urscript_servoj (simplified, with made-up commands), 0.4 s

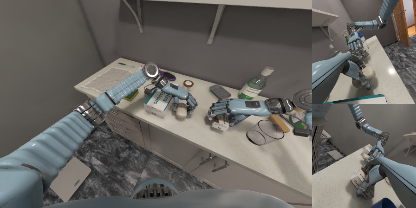R joints -5 53 26 109 100 -89 -57, 359 -326 939, 0 0 -100, 43 90 0, 67, tips 16 49 128, 25 132 128, 6 132 128, -11 131 123, -27 130 106. L joints 62 19 -45 76 97 -75 -47, 436 -150 933, -18 1 -98, 24 97 -4, 53, tips 16 -56 128, 24 -125 127, 6 -125 127, -11 -124 122, -27 -123 106. Torso joints 403. Camera 121 -5 1357, 65 -4 -76, -6 -100 0
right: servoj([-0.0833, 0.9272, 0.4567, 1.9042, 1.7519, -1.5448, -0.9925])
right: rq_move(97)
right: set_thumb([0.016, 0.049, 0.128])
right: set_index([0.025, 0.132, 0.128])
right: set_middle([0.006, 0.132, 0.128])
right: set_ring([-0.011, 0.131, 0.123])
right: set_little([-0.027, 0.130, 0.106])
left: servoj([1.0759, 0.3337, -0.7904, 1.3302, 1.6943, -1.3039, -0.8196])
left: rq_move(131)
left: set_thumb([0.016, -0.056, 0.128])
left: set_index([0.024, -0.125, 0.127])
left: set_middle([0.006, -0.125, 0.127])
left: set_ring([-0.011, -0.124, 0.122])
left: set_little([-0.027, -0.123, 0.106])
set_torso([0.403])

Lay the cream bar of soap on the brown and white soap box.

right: servoj([-0.0840, 0.9275, 0.4578, 1.9057, 1.7522, -1.5446, -0.9917])
right: rq_move(133)
right: set_thumb([0.016, 0.051, 0.128])
right: set_index([0.025, 0.128, 0.128])
right: set_middle([0.006, 0.131, 0.128])
right: set_little([-0.027, 0.131, 0.106])
left: servoj([1.0904, 0.3419, -0.7889, 1.3406, 1.7062, -1.3085, -0.8033])
left: rq_move(165)
left: set_thumb([0.017, -0.066, 0.127])
left: set_index([0.024, -0.116, 0.127])
left: set_middle([0.006, -0.120, 0.126])
left: set_ring([-0.011, -0.122, 0.122])
